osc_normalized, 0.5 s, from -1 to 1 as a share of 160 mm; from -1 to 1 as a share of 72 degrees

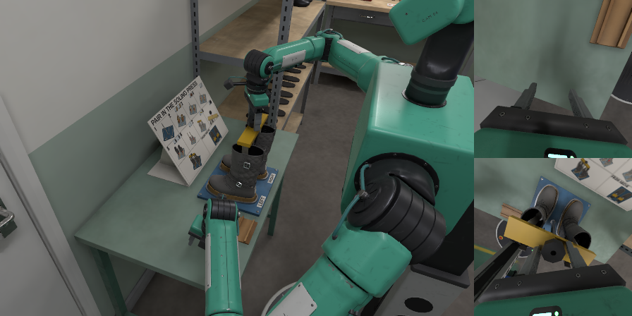R 463 -241 304, 0 -1 -100, 60 -80 0, 54. L 477 135 76, 30 -8 -95, -95 -5 -30, 67. Base. Camera 198 667 906, 26 -73 -63, -93 -36 4

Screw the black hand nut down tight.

[0.000, 0.000, 0.000, 0.000, 0.001, 0.784, 0.02, 0.000, 0.000, 0.000, 0.000, 0.000, 0.000, -0.22, 0.000, 0.000, 0.000]
